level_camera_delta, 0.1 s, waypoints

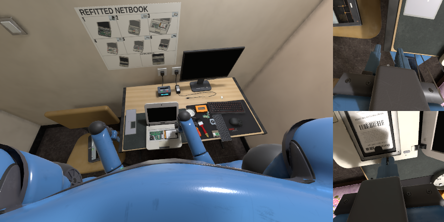R 102 814 297, 0 100 0, -8 0 100, 3. L -348 759 207, -1 100 0, 100 1 7, 34. Base. Head -5 60. Camera 1614, 0 87 50, 100 0 0

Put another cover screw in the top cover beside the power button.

R498505499500500501502 L500500500500500500500 B500500500 E497500
